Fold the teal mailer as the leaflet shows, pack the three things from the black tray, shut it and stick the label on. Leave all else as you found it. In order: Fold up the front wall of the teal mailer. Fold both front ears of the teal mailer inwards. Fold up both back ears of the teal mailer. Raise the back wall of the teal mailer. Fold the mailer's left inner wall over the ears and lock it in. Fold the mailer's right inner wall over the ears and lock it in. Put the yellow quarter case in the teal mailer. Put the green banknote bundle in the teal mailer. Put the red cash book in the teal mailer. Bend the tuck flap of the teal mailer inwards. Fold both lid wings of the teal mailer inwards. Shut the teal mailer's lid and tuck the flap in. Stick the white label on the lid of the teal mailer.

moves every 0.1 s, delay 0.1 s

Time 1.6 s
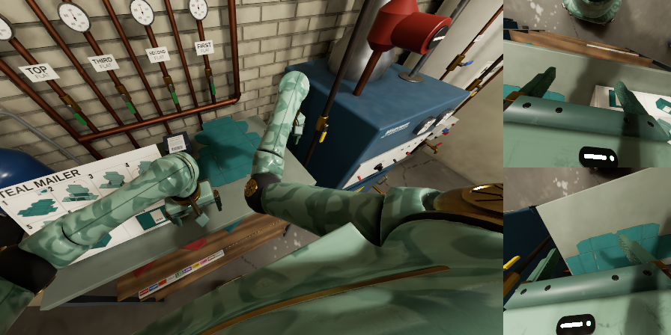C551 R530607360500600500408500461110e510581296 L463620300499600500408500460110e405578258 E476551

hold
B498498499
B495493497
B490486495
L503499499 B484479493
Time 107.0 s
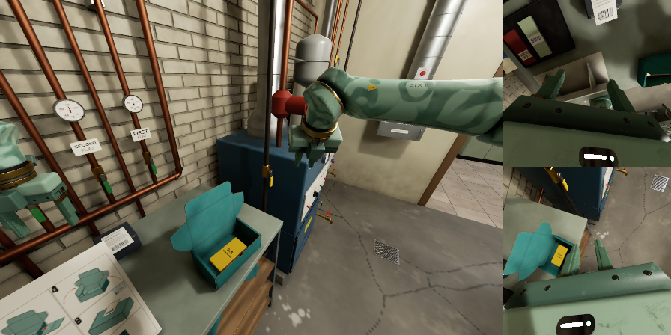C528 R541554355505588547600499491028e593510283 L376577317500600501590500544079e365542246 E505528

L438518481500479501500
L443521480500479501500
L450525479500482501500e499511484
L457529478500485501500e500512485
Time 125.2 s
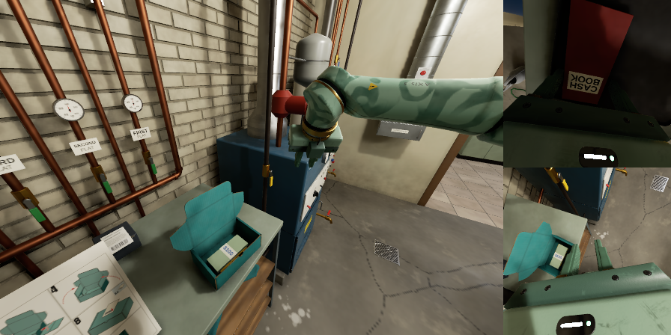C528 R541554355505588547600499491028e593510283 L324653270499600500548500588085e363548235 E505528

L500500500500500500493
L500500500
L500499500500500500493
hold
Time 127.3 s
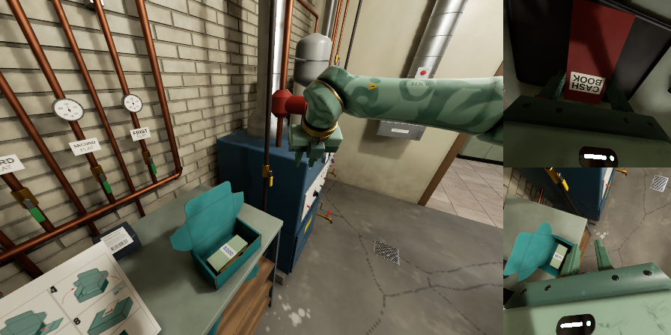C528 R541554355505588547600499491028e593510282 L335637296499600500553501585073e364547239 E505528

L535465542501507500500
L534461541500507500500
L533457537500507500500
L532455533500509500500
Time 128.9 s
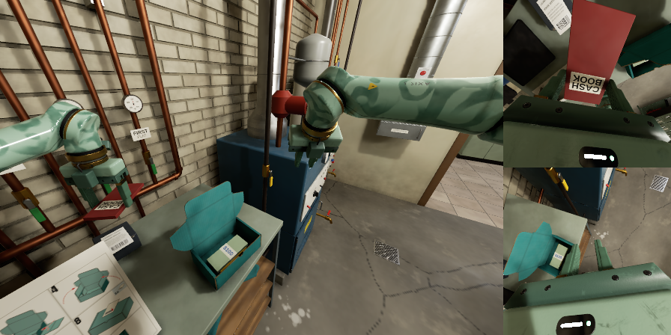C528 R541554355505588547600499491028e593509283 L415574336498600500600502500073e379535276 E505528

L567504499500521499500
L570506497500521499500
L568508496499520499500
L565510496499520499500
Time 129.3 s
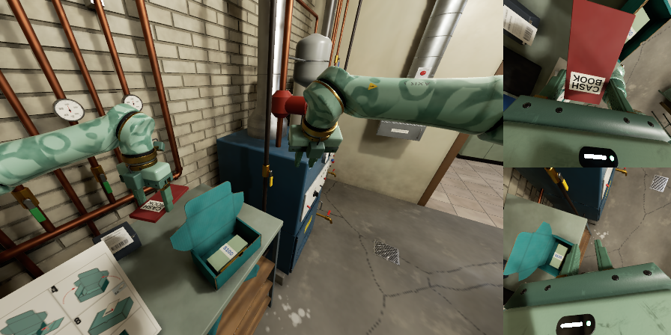C528 R541554355505588547600499491028e593509282 L441576336498600500596502472073e388535286 E505528

L560512499500521499500
L555516503500520499500
L548528506500516499500
L542542509500513499500
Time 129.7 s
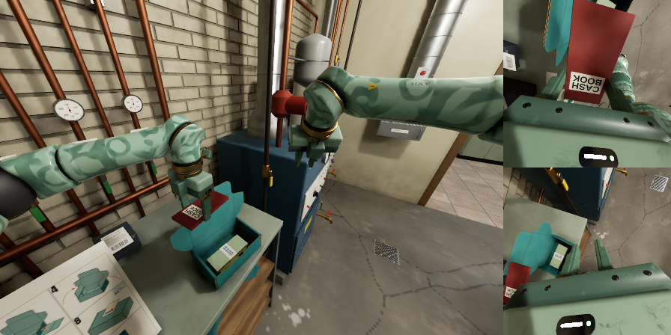C528 R541554355505588547600499491028e593509283 L468584336498600500582502443073e407537301 E505528

L533554511500511499500
L524561512501510499500
L513562514501506499500
L504562516
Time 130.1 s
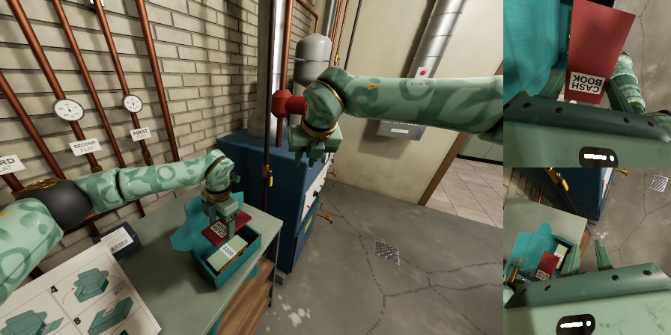C528 R541554355505588547600499491028e593509282 L480609342498600500573501431073e419550305 E505528

L495564518
L489565519
L487562515
L489556509
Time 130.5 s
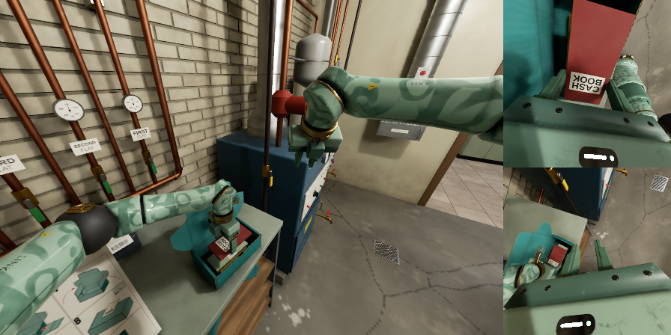C528 R541554355505588547600499491028e593509282 L477636349499600499572501431073e424565304 E505528

L493542504
L496527501501499500510
L497514500501499500509
hold
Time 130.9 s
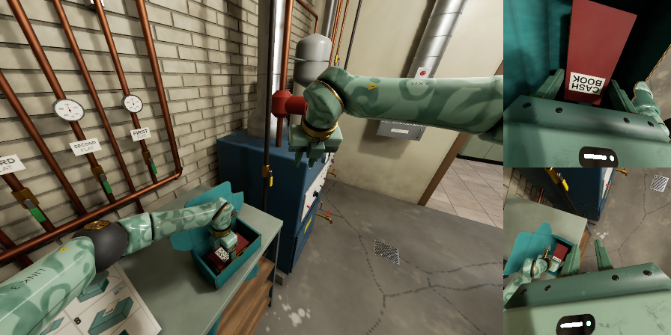C528 R541554355505588547600499491028e593509283 L476648350499600500573501431083e426571302 E505528

hold
L500497500
L501484499
L502469498
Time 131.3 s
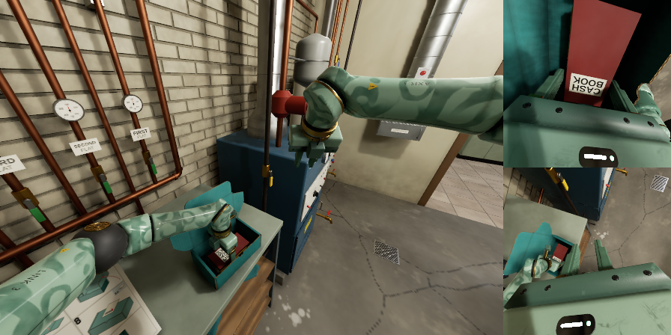C528 R541554355505588547600499491028e593509282 L476646350499600501573501432082e426570302 E505528

L502461498
L503459496499500500493
L510450489
L516440482500500500493
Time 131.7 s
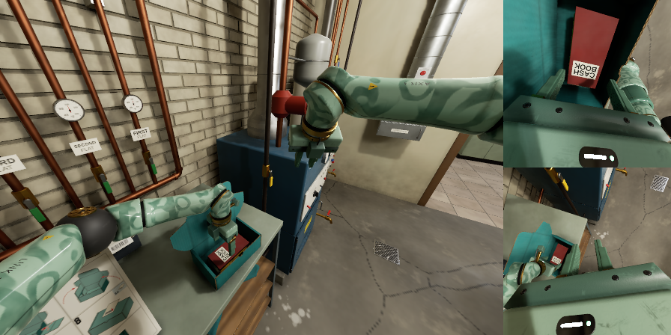C528 R541554355505588547600499491028e593509282 L477631349499600500573501432075e423563304 E505528

L515435481500500500493e495467504
L511435484499501500493e498468503
L505435489500502499493
L500437494502505498493
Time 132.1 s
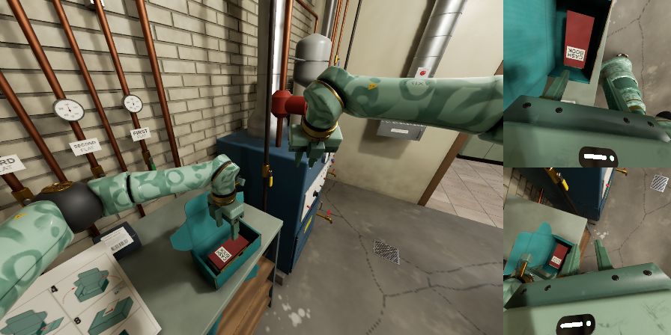C528 R541554355505588547600499491028e593509282 L483599341500600501572501431061e419546306 E505528

L494436498504509496493
L488436502506512495493
L481438506507514495493
L476438511507515494493
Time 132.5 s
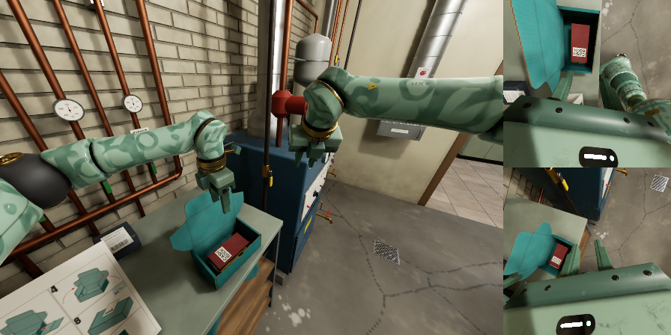C528 R541554355505588547600499491028e593509283 L478572342507599510560503420047e412531302 E505528

L470438516507514494493
L467443517506513494493
L479465511504508496495
L493488503
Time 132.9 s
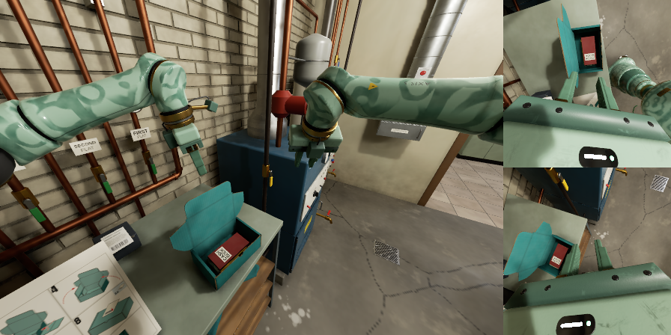C528 R541554355505588547600499491028e593509283 L466549348518597516545506411035e405521296 E505528

hold
L501501500500500501500
hold
hold
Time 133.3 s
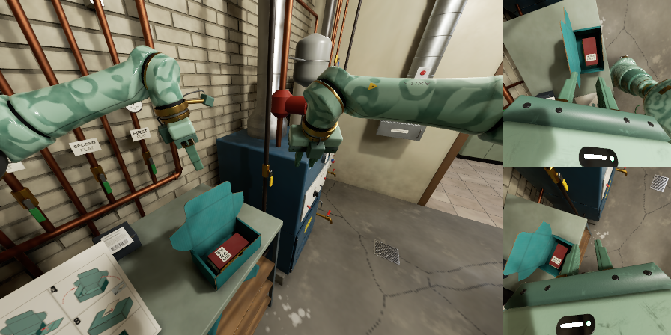C528 R541554355505588547600499491028e593509282 L466549348518597516544507411035e404521295 E505528

B500496505
B501489514
B502481525
B502474535
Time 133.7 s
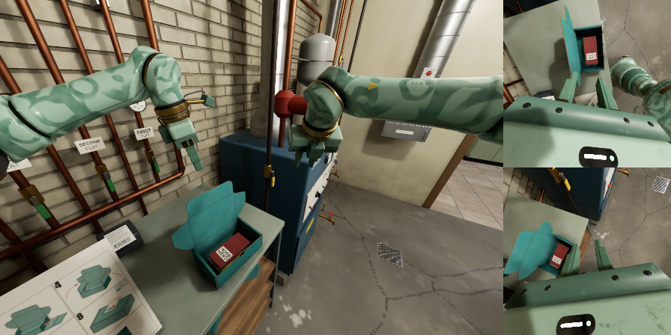C528 R541554355505588547600499491028e593509282 L466549348518597516544507411035e405521297 E505528

B503467544
B504461552
B505455560
B505450567
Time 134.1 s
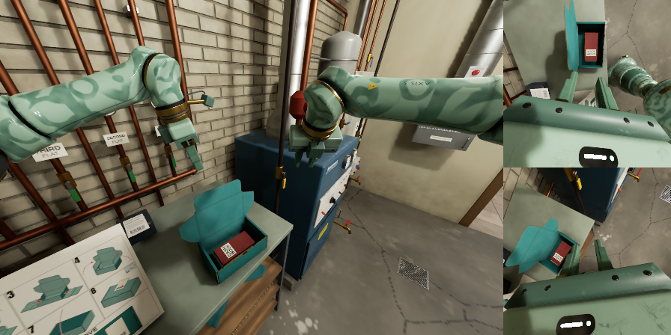C528 R541554355505588547600499491028e593509283 L466549348518597516544507411035e405521296 E505528

B506446572
B507444575
B507442578
B507440580
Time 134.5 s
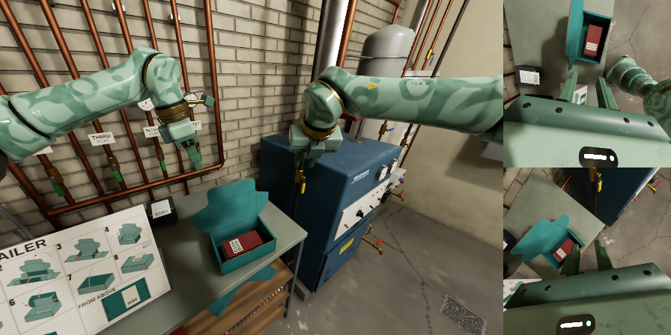C528 R541554355505588547600499491028e592509280 L466549348517597516544507411035e404521299 E505528

B508440580
B508441578
B507444575
B506447571
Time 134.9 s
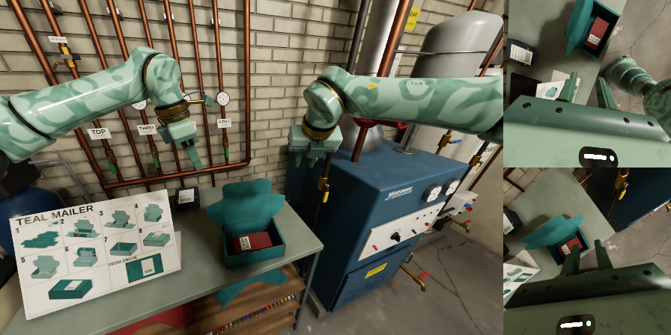C528 R541554355505588547600499491028e592509283 L466549348517597516544507411035e404521296 E505528

B505451567
B505456559
B504461552
B503468543
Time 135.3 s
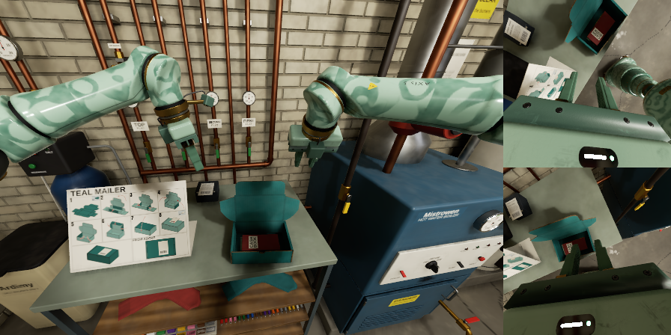C528 R541554355505588547600499491028e592509281 L466549348517597516544507411035e404521298 E505528

B502475533
B501482524
B501490514
hold
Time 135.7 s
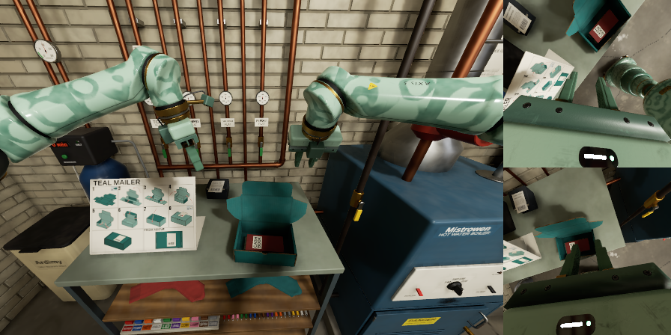C528 R541554355505588547600499491028e592509282 L466549348517597516544507411035e404521296 E505528

hold
hold
hold
hold
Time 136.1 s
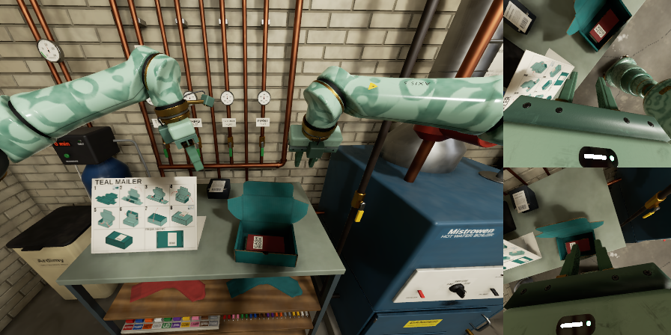C528 R541554355505588547600499491028e593509282 L466549348517597516544507411035e405521296 E505528

hold
hold
R514494492494486499507
R530488483488471498500
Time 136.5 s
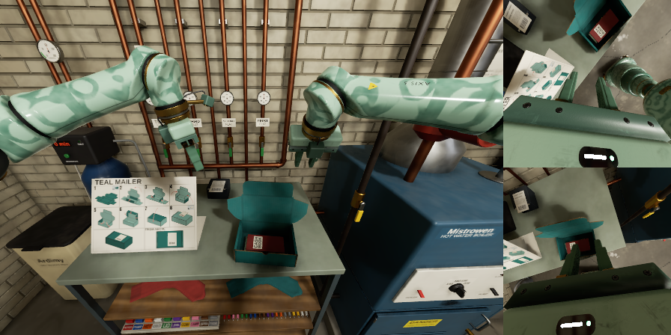C528 R543553354502590544600498499032e596509281 L466550348518597516544507411035e405521295 E505528

R538485480486466499500
R538485480486466499500
R535486480486466498500
R531486482486467498500
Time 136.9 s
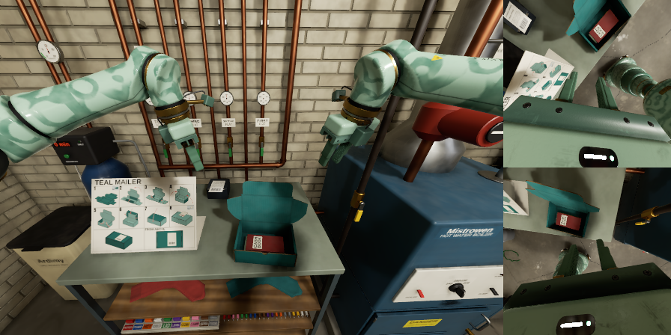C528 R557548346488596525590501543035e603509276 L466549348517597516544507411035e404521296 E505528

R520491488491479499500
hold
hold
hold
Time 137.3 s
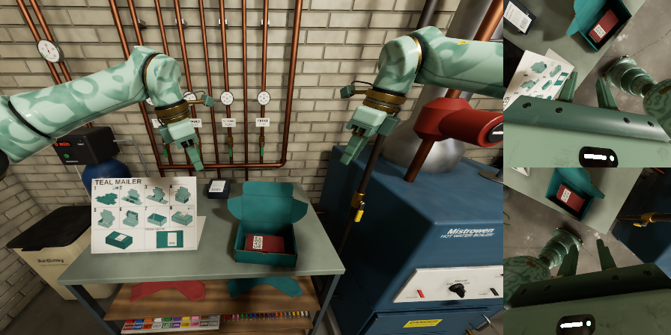C528 R564545342484598511577506564035e605507274 L466549348517597516544507411035e405521296 E505528

hold
R500502499 L500502500
R501506500e500506502 L500506500e499505500
R501510500e500512503 L500510500e499509501
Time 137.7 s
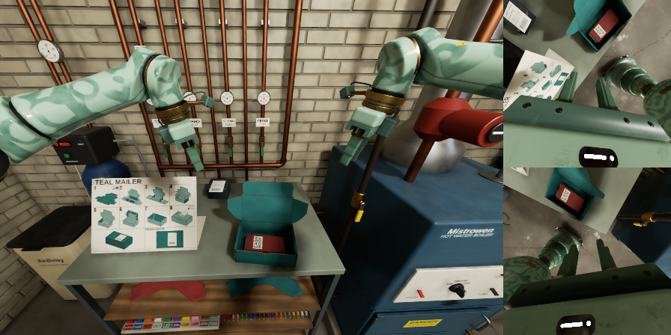C528 R564545342484598511577505563035e605507274 L466550348517597516544507411035e404521296 E505528

R500514500e501516503 L500513500e499513502
R500516500e502518503 L500516500e498516502
R500520500500500500500e503522504 L500520499e498519503
R500523500e504525505 L500524500e497523504
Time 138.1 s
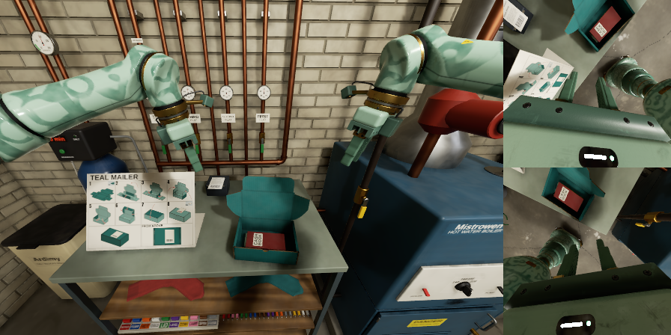C528 R564545340484598511577506563035e606507273 L466549346517597516544507411035e404520294 E505528

R500527500e506527505 L500527500e497525504
R500529500499500500500e506527504 L500528500499500500500e496525504
R500525499e505525504 L500524500e497523504
R500521499e504523504 L500521500e497522504
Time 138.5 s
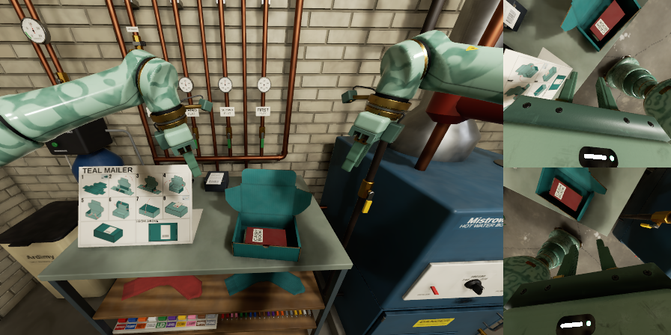C528 R563547337484598510577506563035e607508271 L466552343517597515545506411035e402519292 E505528

R500521500e505523504 L500522499e497523504
R500519500e504521504 L500520499e497521504
R500517500e504519503 L500517500e498518504
R499518499e504519503 L500517499e498518504
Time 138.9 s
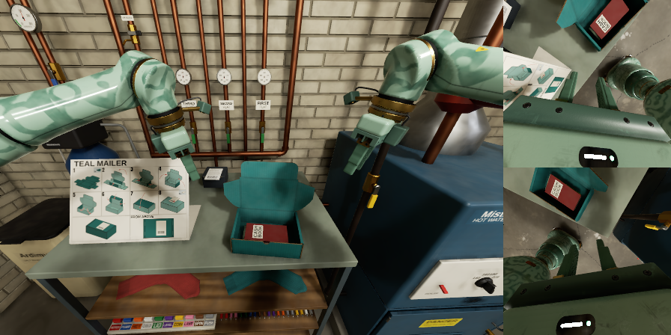C528 R563547334484598510577506563035e609509269 L465552340517597515545506411035e401520291 E505528

R500518499e504520503 L500518499e497519504
R500521499e505523504 L500521500e497522505
R500520500e505523504 L500520500e497521505
R500519500e504522504 L500519499e497521505
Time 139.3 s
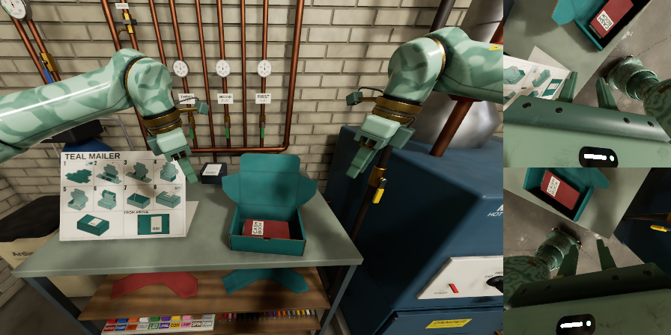C528 R563547330484598510577506563035e611511267 L465552336517597515545506411035e399521289 E505528

R500520499e504523505 L500520499e497522506
R500522499e505525505 L500521500e497524506
R500522500e505525505 L500522500e497524506
R500522500e505525506 L500522500e497524506
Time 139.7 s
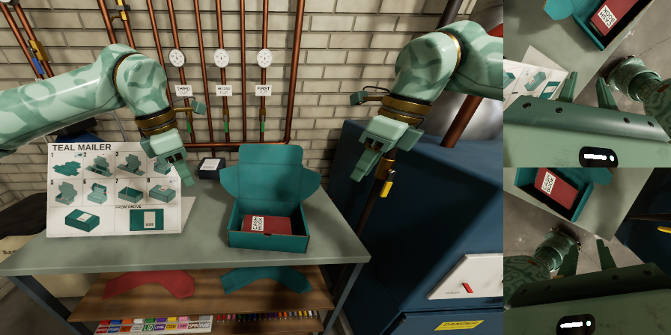C528 R562547325484598510577506563035e613511264 L464551331517597515545506411035e397521287 E505528

R500521499e505524506 L500521499e497523506
R500519499e505522505 L500519499e497521506
R500519499e504522505 L500519499e497521506
R500519499e504522505 L500519499e497521506
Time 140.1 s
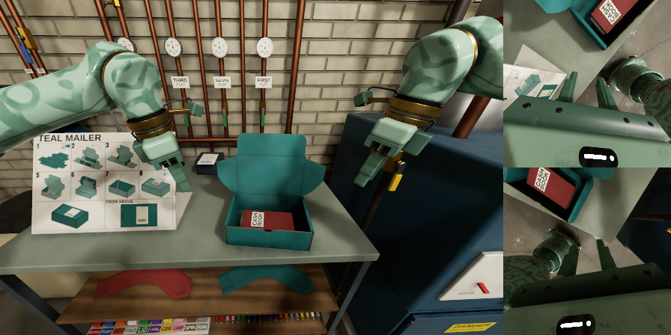C528 R562546321484598510577506563035e615512262 L464551327517597515545506411035e395522285 E505528

R500521499e505525506 L499521499e497523507
R500522499e505526507 L499522499e497525507
R500522499e505525507 L500522499e497524507
R500518499e504522506 L500518499e498521507
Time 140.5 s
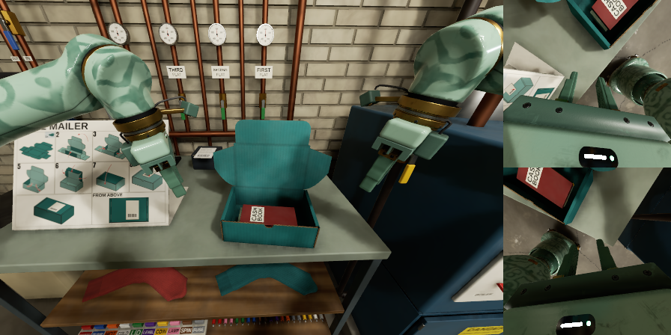C528 R561546315484598510577506563035e617513259 L463550321517597515545506411035e393522282 E505528

R500518498e505523506 L500518499e498521507
R500517499e504521506 L500517499e498519506
R500516499e504520506 L500516498e497518506
R500514498e503520505 L500514498e498518506
